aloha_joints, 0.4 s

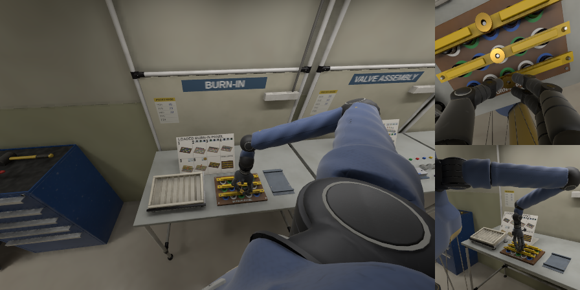R joints 78 79 -110 124 -65 -19 -84, 457 -493 79, -1 0 -100, -81 -58 1, 16, tips 0 -20 177, 15 18 178, -15 18 178. Torso joints 923. Base. Camera 123 -60 889, 62 -45 -64, -59 -81 0
[1.358, 1.375, -1.920, 2.159, -1.126, -0.329, -1.473, 0.10, 0.000, -0.020, 0.177, 0.015, 0.018, 0.178, -0.015, 0.018, 0.178, 0.923, 0.000, 0.000, 0.000]

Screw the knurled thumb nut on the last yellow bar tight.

[1.345, 1.375, -1.911, 2.152, -1.124, -0.324, -0.701, 0.10, 0.000, -0.020, 0.177, 0.015, 0.018, 0.178, -0.015, 0.018, 0.178, 0.923, 0.000, 0.000, 0.000]
